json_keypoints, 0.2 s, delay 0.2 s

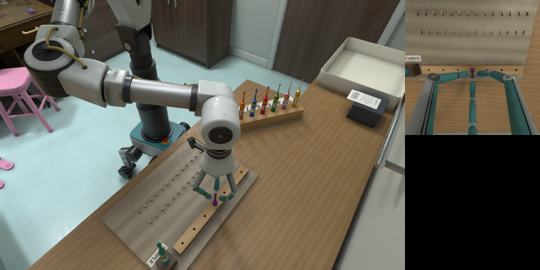R 594 -464 88, 0 0 -100, 67 74 0, 24, tips 0 -19 200, 16 10 200, -16 10 200. Base. Camera 724 -790 724, -31 60 -74, 89 45 -1
{"arm": {"points": [594.2, -463.9, 208.3, 578.8, -480.3, 88.3, 608.6, -447.3, 88.2], "thumb": [0.0, -18.6, 199.6], "index": [16.3, 9.5, 199.9], "middle": [-15.8, 9.7, 199.8]}, "base": [0.0, 0.0, 0.000]}

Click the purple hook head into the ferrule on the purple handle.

{"arm": {"points": [594.1, -463.8, 157.7, 579.0, -480.2, 37.8, 608.6, -447.3, 37.7], "thumb": [0.0, -18.8, 199.7], "index": [16.2, 9.4, 200.0], "middle": [-15.9, 9.8, 199.8]}, "base": [-0.1, 0.0, 0.000]}
